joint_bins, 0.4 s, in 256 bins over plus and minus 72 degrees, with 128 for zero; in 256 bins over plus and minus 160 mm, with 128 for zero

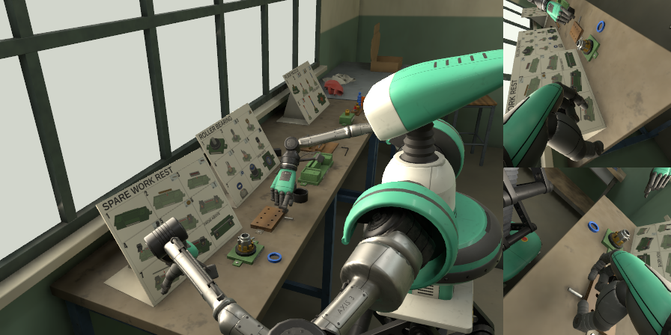R joints 84 70 -94 92 127 -68 -86, 437 -279 35, -2 5 -100, -8 100 5, 22, tips 16 20 107, 17 69 108, 6 44 74, -10 40 66, -21 39 60. L joints 52 74 -41 107 103 -66 -73, 496 283 147, 42 6 -91, -2 100 6, 39, tips 15 -10 125, 15 -83 126, 6 -44 74, -10 -40 66, -22 -39 59. Torso joints 275. Base. Camera -14 896 782, 40 -81 -42, -90 -43 -3

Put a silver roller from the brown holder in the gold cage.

126 127 128 127 128 130 126 21 128 133 128 128 126 127 128 128 128 128 128 128 128 128 128 128 128 128 128 128 128 128 103 128 128 128 128 128 128 128 128 128 128 128 128 128 128 128 128 128 128 128
